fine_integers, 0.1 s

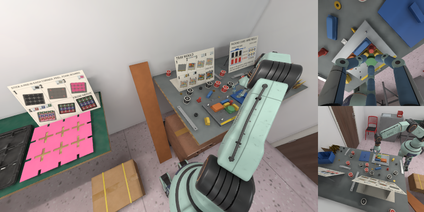R 297 -580 958, 1 2 -100, -96 -26 -1, 24, tips 0 -20 146, 17 10 147, -17 10 147. Base. Head -25 52. Camera 41 178 1521, 56 -26 -79, -42 -91 0
29657,-58016,95818,-24796,18941,138,2390,0,-1983,14633,1744,1006,14696,-1698,1035,14667,0,0,0,-4354,9073

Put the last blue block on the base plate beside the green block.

29659,-58013,95806,-24821,18930,137,2359,0,-1994,14633,1738,992,14700,-1661,1106,14652,-103,-114,0,-4358,9053
